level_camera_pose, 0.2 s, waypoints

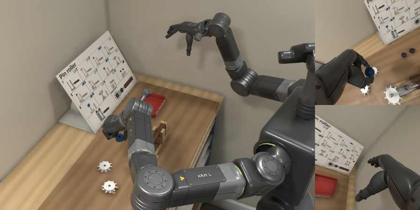R 97 769 1322, -30 92 24, -73 -38 57, 96, tips 15 -12 123, 21 106 124, 4 106 125, -13 107 122, -28 104 102. L -127 911 918, 7 99 14, 92 -1 -39, 15, tips 15 -26 124, 16 -65 126, 7 -45 63, -10 -43 56, -22 -42 51. Base. Camera 1100, 1 64 77, 100 -1 0
R524692581470592524427462557096t500500500i500500500m500500500r500500500l500500500 L468728479507599514592499461015t500500500i500500500m500500500r500500500l500500500 B500500500

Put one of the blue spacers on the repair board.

L456733480506599514592500461000t502483496i502516495m500500499r500499500
